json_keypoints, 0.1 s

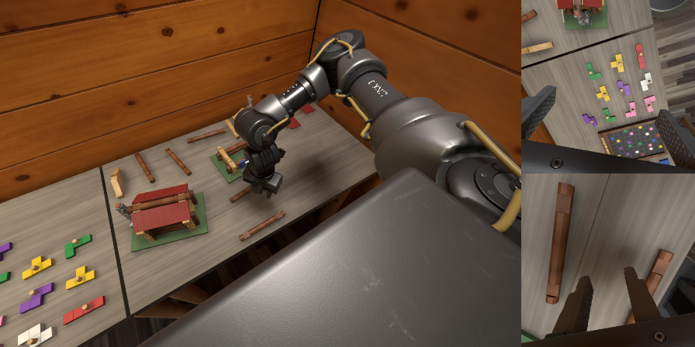R 408 -233 886, 4 -6 -100, -85 -53 -1, 36. L 509 299 1264, 0 0 -100, -85 53 0, 110. Base. Camera 112 -38 1500, 49 -31 -82, -53 -85 0
{"right": {"points": [402.2, -226.4, 1005.5, 431.1, -218.4, 886.0, 383.9, -248.1, 885.6]}, "left": {"points": [509.0, 299.4, 1383.7, 453.9, 333.7, 1263.6, 564.0, 264.5, 1263.7]}, "base": [0.0, 0.0, 0.000]}

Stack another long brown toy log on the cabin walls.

{"right": {"points": [366.3, -209.3, 998.6, 394.4, -204.6, 878.8, 341.2, -221.5, 878.6]}, "left": {"points": [508.8, 299.1, 1383.8, 453.8, 333.4, 1263.8, 563.9, 264.3, 1263.9]}, "base": [0.1, 0.0, 0.000]}
